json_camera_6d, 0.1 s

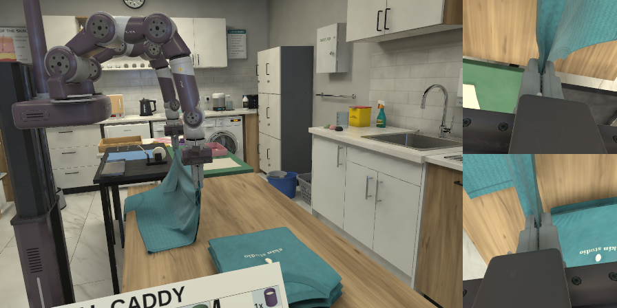R -110 99 1067, 3 97 22, 96 -10 27, 6. L -284 -27 1649, 5 97 22, -96 11 -27, 6. Base. Camera 1346, -4 -97 -22
{"right": {"position": [-0.110, 0.099, 1.067], "rotation": [-0.289, -0.204, 0.935, 0.957, -0.097, 0.274], "gripper": 0.006}, "left": {"position": [-0.284, -0.027, 1.649], "rotation": [0.285, 0.200, -0.938, -0.957, 0.108, -0.268], "gripper": 0.006}, "base": [0.000, 0.000, 0.000]}

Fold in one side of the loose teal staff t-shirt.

{"right": {"position": [-0.126, 0.100, 1.061], "rotation": [-0.289, -0.202, 0.936, 0.957, -0.095, 0.275], "gripper": 0.007}, "left": {"position": [-0.300, -0.025, 1.644], "rotation": [0.285, 0.208, -0.936, -0.957, 0.108, -0.268], "gripper": 0.006}, "base": [0.015, 0.001, 0.000]}
